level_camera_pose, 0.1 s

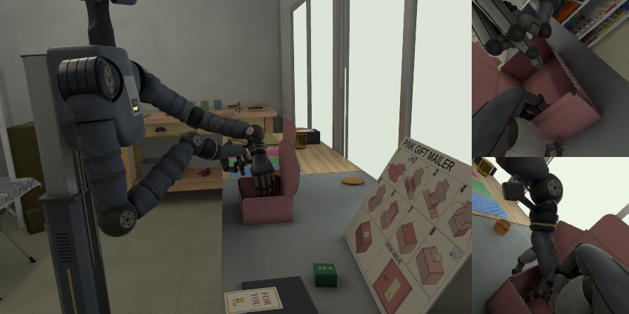R 6 326 1178, 41 89 20, 74 -45 50, 0, tips 21 44 81, 18 46 124, 6 44 74, -10 40 66, -22 39 60. L 60 416 1219, 5 100 -3, -7 4 100, 28, tips 15 -25 124, 21 -69 125, 4 -68 125, -12 -69 122, -27 -71 109. Base. Camera 442, -1 22 97, 100 6 0
R501581544541589520574455550000t500500500i500500500m500500500r500500500l500500500 L515604555505600497493504600028t500500500i500500500m500500500r500500500l500500500 B500500500

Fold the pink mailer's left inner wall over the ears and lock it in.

R502584553546587518577451542000t500501499i500502501 Lm501500500r500501500
